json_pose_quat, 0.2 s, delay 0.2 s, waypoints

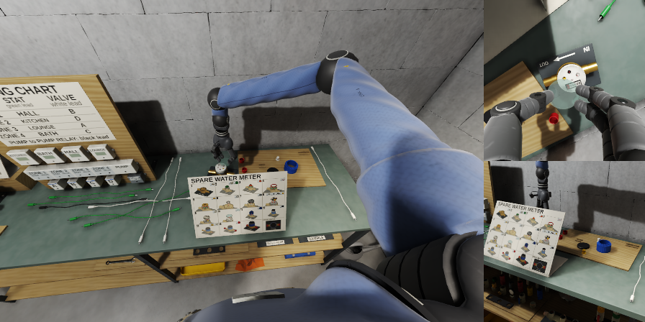R 815 -122 134, 0 0 -100, 74 68 0, 37, tips 0 -30 176, 15 29 177, -15 30 178. Base. Head -16 46. Camera 136 -27 831, 66 -19 -72, -28 -96 0
{"arm": {"position": [0.815, -0.122, 0.134], "rotation": [0.001, 0.401, 0.916, 0.000], "gripper": 0.037, "thumb": [0.000, -0.030, 0.176], "index": [0.015, 0.029, 0.177], "middle": [-0.015, 0.030, 0.178]}, "base": [0.000, 0.000, 0.000], "head": [-0.279, 0.802]}

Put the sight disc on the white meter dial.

{"arm": {"position": [0.809, -0.091, 0.120], "rotation": [0.003, 0.400, 0.916, -0.001], "gripper": 0.023, "thumb": [0.000, -0.024, 0.175], "index": [0.015, 0.024, 0.176], "middle": [-0.015, 0.023, 0.176]}, "head": [-0.277, 0.803]}
